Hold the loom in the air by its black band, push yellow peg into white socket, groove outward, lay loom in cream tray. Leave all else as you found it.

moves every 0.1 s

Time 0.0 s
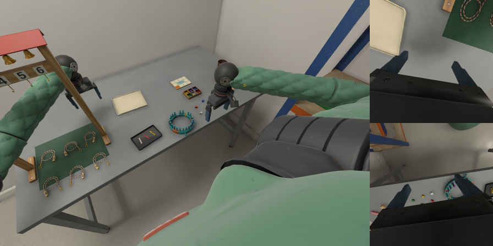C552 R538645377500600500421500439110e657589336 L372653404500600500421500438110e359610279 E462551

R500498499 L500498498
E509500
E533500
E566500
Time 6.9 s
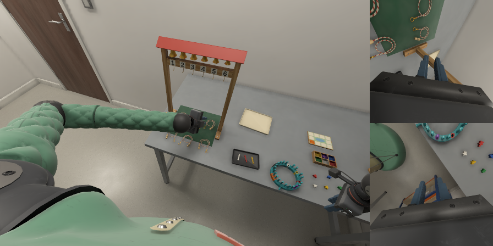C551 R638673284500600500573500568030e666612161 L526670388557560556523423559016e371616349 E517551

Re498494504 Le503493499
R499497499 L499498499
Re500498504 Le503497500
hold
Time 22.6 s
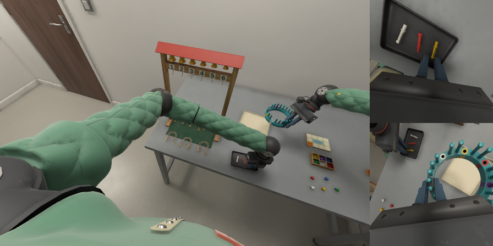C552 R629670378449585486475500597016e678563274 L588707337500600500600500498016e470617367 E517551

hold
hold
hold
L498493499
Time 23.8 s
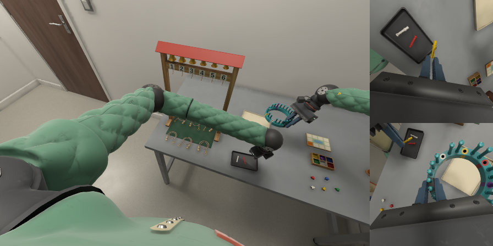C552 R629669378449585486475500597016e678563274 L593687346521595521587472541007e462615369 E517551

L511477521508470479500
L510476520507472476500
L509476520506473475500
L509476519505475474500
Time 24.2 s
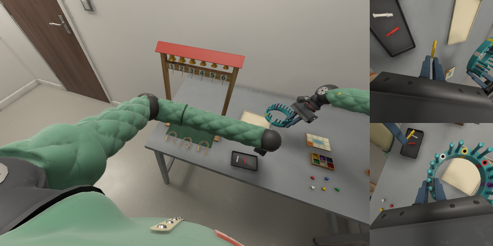C552 R629669378449585486475500597016e678563274 L598678354536583542550445566007e456624365 E517551

L510476521504475472500
L510476520503476471500
L510475519501478469500e493531477
L510474518500480468500e494530476
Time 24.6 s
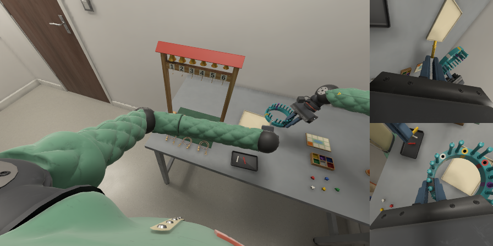C552 R629669378449585486475500597016e678563274 L602668363549564559500433574007e452636357 E517551

L509474519500482467500e496532473
L509475518500484466500e498533471
L509474518499486465500e500532469
L509474517498488465500e503530468
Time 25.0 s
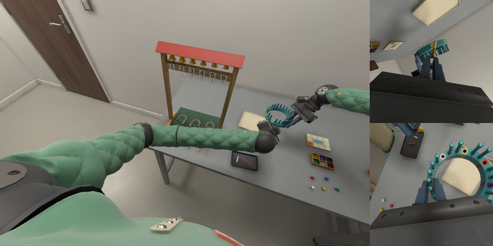C552 R629669378449585486475500597016e678563275 L607658372558540571452446569007e450649346 E517551

L509474517497490464500e505530466
L508474517497492463500e508529464
L508474517498494463500e512528463
L508484516498495468500e516524465
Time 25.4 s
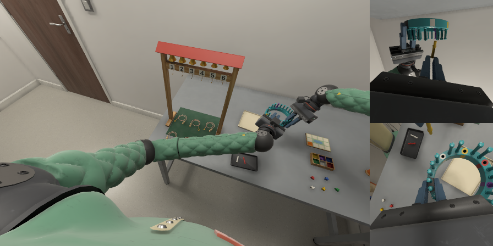C552 R629670379449585486475500597016e678563275 L610648379562512577425482563007e451661332 E517551

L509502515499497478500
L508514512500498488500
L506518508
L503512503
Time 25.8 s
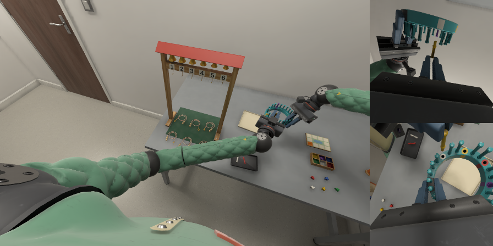C552 R629670379449585486475500597016e677563275 L614651385561499579421499561007e456667323 E517551

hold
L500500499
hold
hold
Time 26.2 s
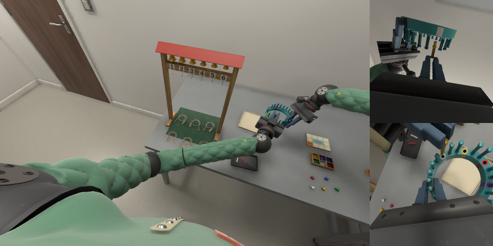C552 R629669379449585486475500597016e678563275 L615653385561500579421499561007e457667322 E517551

L499498499500500499500
L499499499501501499500
L498502498505504498500
L498504498510507498500
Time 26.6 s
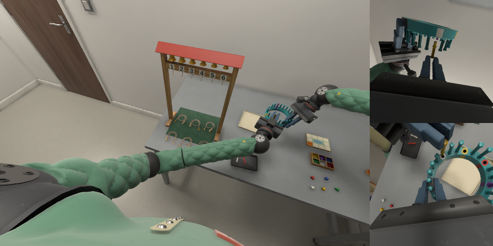C552 R629670379449585486475500597016e677563275 L614654385563495577423498563007e455668322 E517551

L498504498508506498500
hold
hold
hold
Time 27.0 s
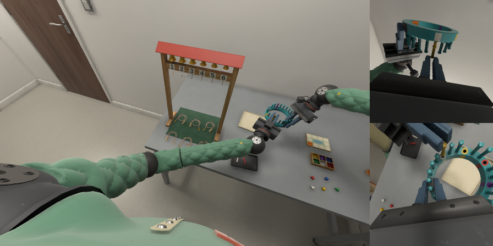C552 R629670379449585486475500597016e678563275 L615655385566490574425495566007e453668322 E517551

L500499499
L500500499e506497504
L499502499
L498504500
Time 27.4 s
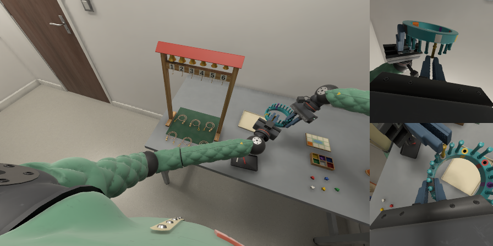C552 R629670379449585486475501597016e678563275 L615656385566490574425495566007e453667323 E517551

L498506499
L499507499
hold
hold
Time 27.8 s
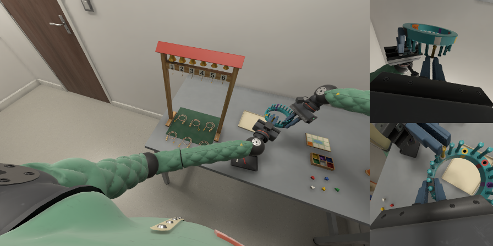C552 R629670378450586486475501597016e677563275 L615658385566489574425495566007e454668322 E517551

L498498500
L498496500
L498496499
L499497499
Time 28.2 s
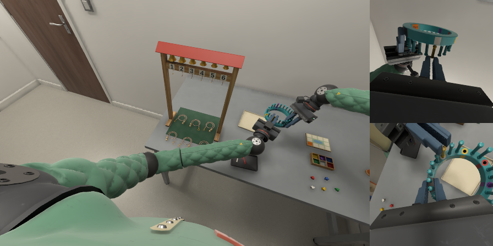C552 R629670379449585486475501597016e678563275 L615657385566490574425495566007e453668322 E517551

hold
hold
L498499499500500500510
L498499499500500500509
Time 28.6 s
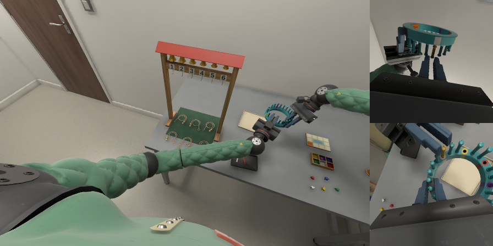C552 R629669379449585486475500597016e678563275 L615657385566490574425495566017e453668322 E517551

hold
hold
L498497498
L495497494
L491497490503500502518
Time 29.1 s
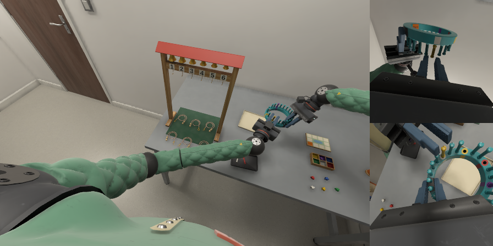C552 R629669379449585486475500597016e678563275 L614657384566490574425495566016e453668321 E517551

L490500490512501512500e490492514
L491503493522502522533e487483528
L492505497528502528500e487477534
L494507497529502529511e490476534
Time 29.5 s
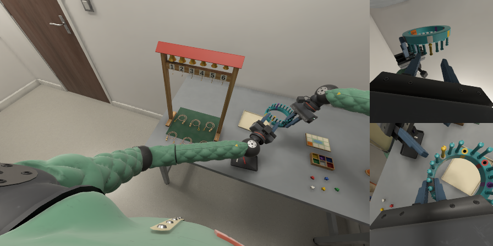C552 R629670379449585486475500597016e678563275 L611658381570489570432459562051e446663330 E517551

L496506498529502529500e492473535
L497506498529502529504e495472535
L498506499529503530500e498470534
L499507500529503530504e501469533
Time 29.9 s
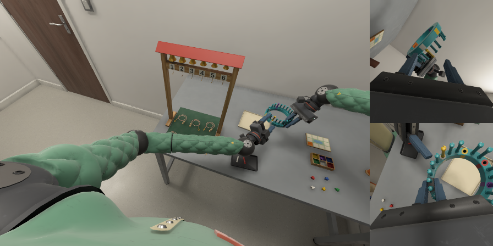C552 R629670378449585486475500597016e678563275 L610662380577492564461415536066e442652343 E517551

L500507501529503529500e505466533
L501507503527502527500e508467531
L506504507518501519500
L512501509509501510500
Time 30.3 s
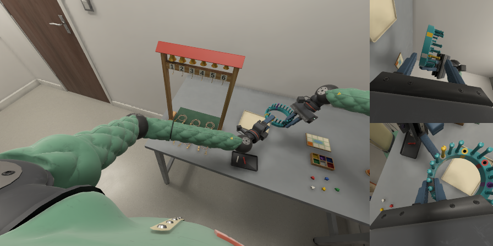C552 R629669378449585486475500597016e678563274 L611665382580498560497400502070e443640355 E517551

L513498508503501503500
L509498506501500501460
L504498503500500500460
L500498500499500500460
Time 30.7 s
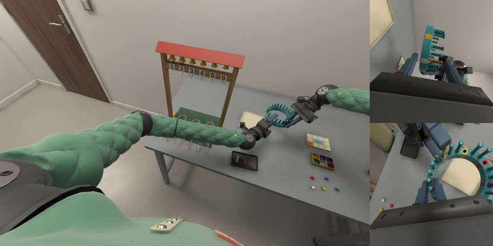C552 R629669378449585486475500597016e678563274 L615665385580499559500400499055e447638356 E517551

L498498500499500500460
L499497499500500499460
L499498499500500499460
L499498499500500500460
